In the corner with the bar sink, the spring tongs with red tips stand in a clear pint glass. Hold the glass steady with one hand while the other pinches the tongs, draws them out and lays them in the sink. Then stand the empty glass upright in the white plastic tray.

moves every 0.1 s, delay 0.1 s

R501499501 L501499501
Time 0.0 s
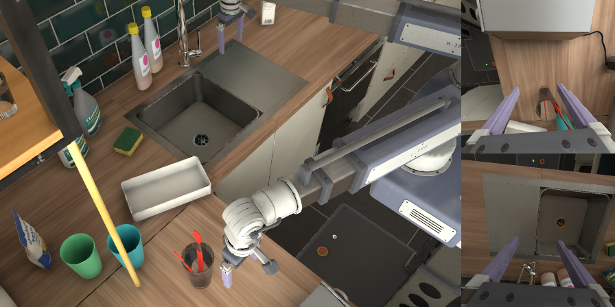C553 R497736546500600500434500425080e520673536 L505736345500600500434500425080e526673358

R499499491496502501500 L500499501497502500500
R496498476491504502500 L499498501493504499500
R492496458484507503500 L499497502489507498500
R488492442478510503500 L498495503485510497500
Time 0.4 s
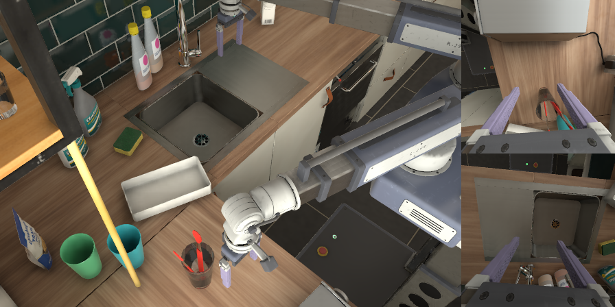C553 R496735540498600492431493428080e520673536 L504736345501600494431496428080e526673360

R486487433475512503500 L497492503482512497500
R485481431474513504500 L497489503481512497500
R485476431473513504500 L497487503481512497500
R484471431472512503500 L496484504481512496500
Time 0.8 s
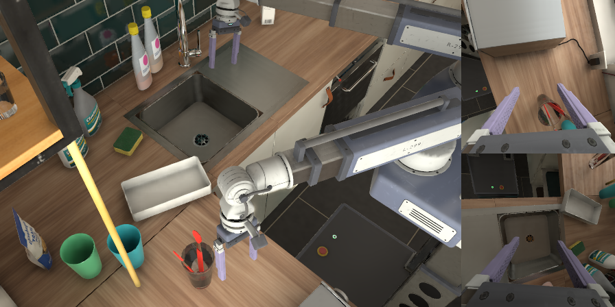C553 R490730513490591460421468447080e520673530 L503733346503595470420484442080e525673373

R483466432472512503500 L495482504481512496500
R482462434473512503500 L494480505481512496500
R482459435473512502500 L493478506482513497500
R483455438472512501500 L492475506482513497500
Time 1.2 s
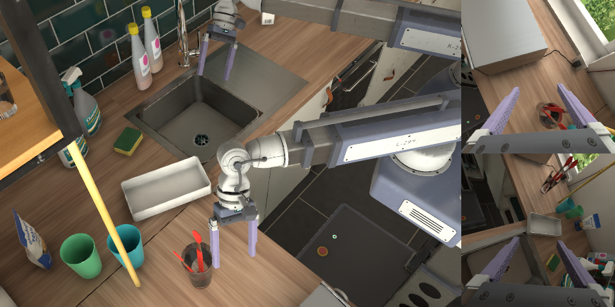C553 R483717486478571433416451476080e521673521 L500726348501584446411476462080e525673386

R483451440472511501500 L491473507481512497500
R483450444472511501500 L491471508481512497500
R483448445472511501500 L490469510481512496500
R484446448472511500500 L489468511481512496500
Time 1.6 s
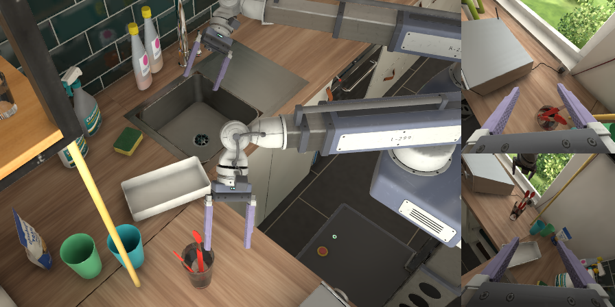C553 R476699461466541415415448509080e521673510 L496715351493567426405474485080e526673398

R485445452472510500500 L488467513481512497500
R485445454471510499500 L488466515481512497500
R485446458472509499500 L489465516481511497500
R486446460472509499500 L489464517481511497500
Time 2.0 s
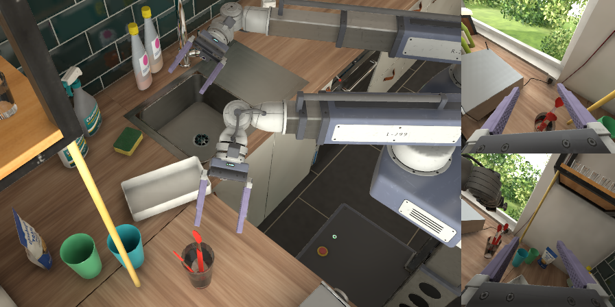C553 R470678441454508411417459539080e523673495 L491702356482547413403478508080e527673409

R487448463472509498500 L489463519481512497500
R488450465471508498500 L489462521481512497500
R488453468471508497500 L491462522481511497500
R488456469471508497500 L492462523480511497500
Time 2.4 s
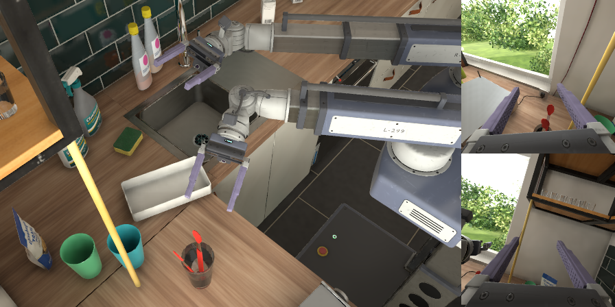C553 R464658426444476420422482560080e524673478 L486688364470524408405487528080e530673417

R489464473475507496500 L494466521483511497500
R491474478480506497500 L496473517486509498500
R495484487487504498500 L498482512491506499500
R498492495494502499500 L500490506
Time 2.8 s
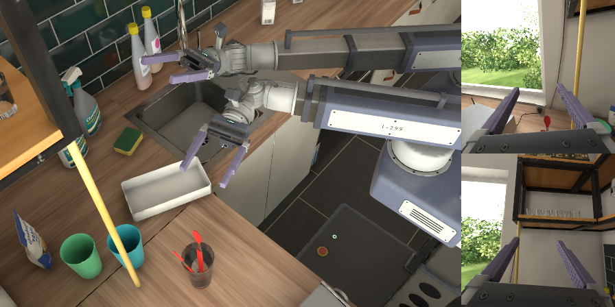C553 R460646416436457436427507568080e525673460 L484676371458505410409499542080e535673423

hold
hold
L501499501
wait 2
R502498502
L502498502
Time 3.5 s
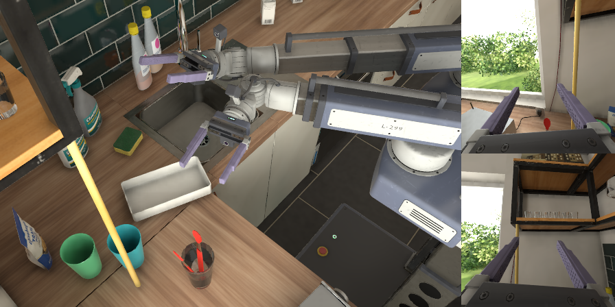C553 R459645415435455438428509569080e525673456 L484675372457504410410500543080e536673423

R502498502 L502498502499500500500
hold
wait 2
R501499501 L501500501
R501501501e501503499 L501502501500500500500e499503500
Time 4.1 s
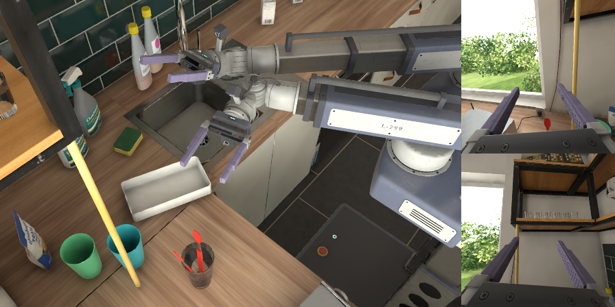C553 R460645415435455438428509569080e525673457 L484675372457503410410500543080e536673424

R501505501e501507499 L501505501e499507500
R501509501e501511499 L501509501e499511500
R501513501e501514499 L501513501e499514500
R501516501e501518499 L501516501e499518500
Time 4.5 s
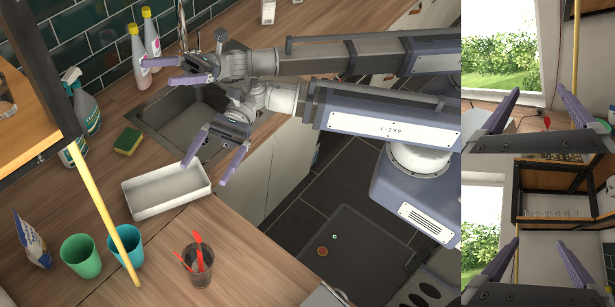C553 R460648415435455438428509569080e525675457 L484678372457503410410500543080e536675424

R501519501e501520500 L501520501e499520500
R501522501e501522500 L501523501e499522500
R501525501e502523500 L500526501e499523500
R501528501e502524501 L501528501e499524500
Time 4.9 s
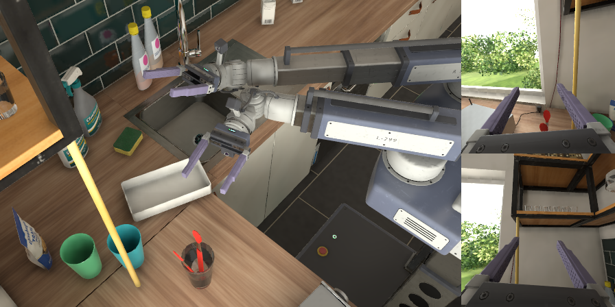C553 R460656415435455438428509569080e525683457 L484687372457504410410500543080e536683423

R501527502e502524501 L501527501e499524500
R501527501499500501500e502524501 L501527501e500524500
R502525501e501523500 L501525501e499523500
R501525501e501523500 L501525501e499523500
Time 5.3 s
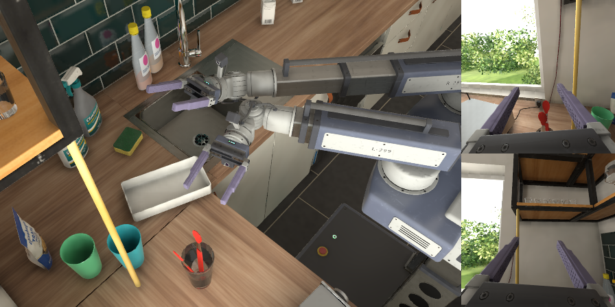C553 R460667415435457438428509569080e526693457 L484698372457505410410500543080e536693423

R501525501e501524500 L501524501e499524500
R501524501e500524500 L501524501e499524500
R501525501e501523500 L501525501e499523500
R501526501e501524500 L501526501e499524500
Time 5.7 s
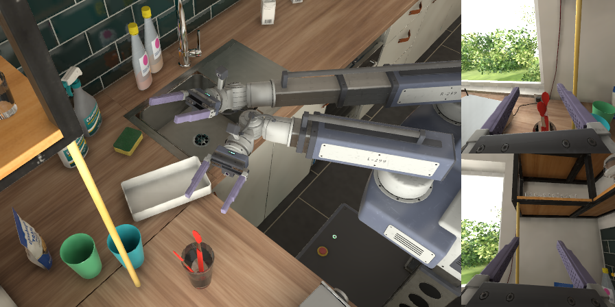C553 R460677415435456438428509569080e526703457 L484707372457505410410500543080e536703424

R501526501e501523500 L501526501e499523500
R501524501e501524500 L501524501e499524500
R501524501e501524500 L501524500e499524500
R501525501e501523500 L500525500e499523500
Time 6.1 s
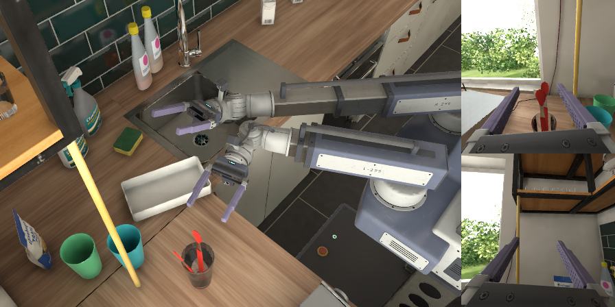C553 R460687415435456438428509569080e526713457 L484718372457505410410500543080e536713423

R501526501e501524500 L500526501e499524500
R501526501e501524500 L501526501e499524501
R501525501e500524500 L501524501e500524500
R501524501e500524500 L501524501e500524500
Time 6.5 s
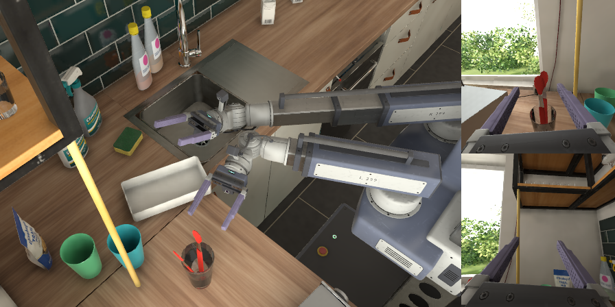C553 R460697415435457438428509569080e526723457 L484728372457505410410500543080e536723423

R501525501e500524500 L501525501e499524500
R501525501e501524500 L501525501e500524500
R501525501e501524500 L501525501e499524500
R501525501e500524500 L501525501e499524500
